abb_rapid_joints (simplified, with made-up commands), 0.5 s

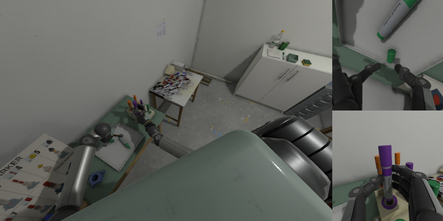R joints 3 1 -30 73 19 14 97, 654 -43 136, 98 19 0, 19 -98 0, 15, tips 0 -17 145, 23 15 146, 0 15 146, -23 14 146. L joints 12 16 -23 94 -38 -87 30, 545 202 69, 29 21 -93, -84 52 -15, 31, tips 0 25 145, 23 -103 129, 0 -23 146, -23 -98 133. Torso joints 889. Base. Camera 119 -30 805, 52 -25 -82, -43 -90 0
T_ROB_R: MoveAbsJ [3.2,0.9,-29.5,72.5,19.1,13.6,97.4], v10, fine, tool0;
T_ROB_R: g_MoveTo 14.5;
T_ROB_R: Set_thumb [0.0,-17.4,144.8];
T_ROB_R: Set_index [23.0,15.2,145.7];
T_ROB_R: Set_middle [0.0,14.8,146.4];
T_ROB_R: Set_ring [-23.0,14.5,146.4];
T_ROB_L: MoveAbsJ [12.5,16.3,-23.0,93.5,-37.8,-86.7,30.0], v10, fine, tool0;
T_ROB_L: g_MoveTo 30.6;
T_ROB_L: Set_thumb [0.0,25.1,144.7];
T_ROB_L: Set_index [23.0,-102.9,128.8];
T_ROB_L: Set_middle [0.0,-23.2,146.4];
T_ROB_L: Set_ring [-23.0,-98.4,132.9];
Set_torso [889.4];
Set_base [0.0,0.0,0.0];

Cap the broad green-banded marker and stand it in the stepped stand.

T_ROB_R: MoveAbsJ [3.5,0.8,-29.6,72.0,19.1,13.3,96.9], v10, fine, tool0;
T_ROB_R: g_MoveTo 0.0;
T_ROB_R: Set_thumb [0.0,9.5,131.8];
T_ROB_R: Set_index [23.0,-0.9,139.4];
T_ROB_R: Set_middle [0.0,-0.9,140.0];
T_ROB_R: Set_ring [-23.0,0.1,140.7];
T_ROB_L: MoveAbsJ [14.0,12.6,-19.7,88.0,-40.4,-88.8,25.7], v50, fine, tool0;
T_ROB_L: g_MoveTo 18.9;
T_ROB_L: Set_thumb [0.0,21.6,143.7];
T_ROB_L: Set_index [23.0,-101.4,130.3];
T_ROB_L: Set_middle [0.0,-17.7,144.9];
T_ROB_L: Set_ring [-23.0,-101.7,129.5];
Set_base [-0.1,-0.1,0.0];
